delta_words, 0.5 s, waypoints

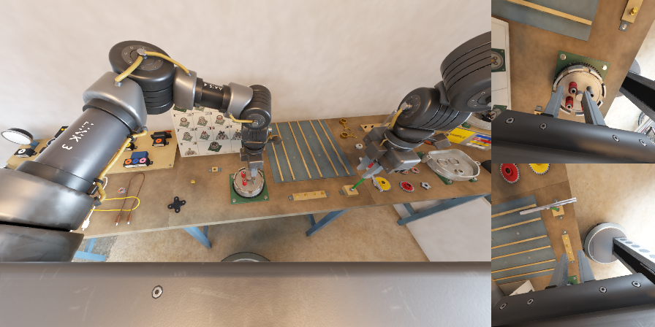R 346 397 260, 0 100 0, 12 0 -99, 18. L 27 531 354, 0 100 0, 12 0 -99, 36. Base. Head 0 54. Camera 639, 0 81 58, 100 0 0

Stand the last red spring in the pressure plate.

R right 0 L left 105 up 15 near 11 tipaway 0 B500500500
